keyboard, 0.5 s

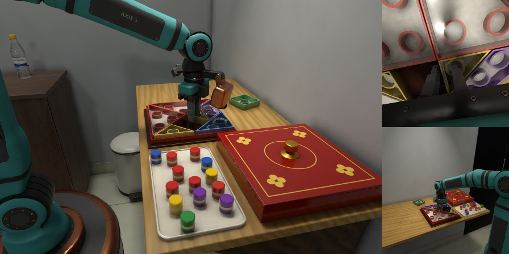R 9 338 720, 0 100 0, 53 0 85, 22. Camera 366, 0 46 89, 100 0 0

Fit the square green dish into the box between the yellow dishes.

> d34 r52 w29 e7
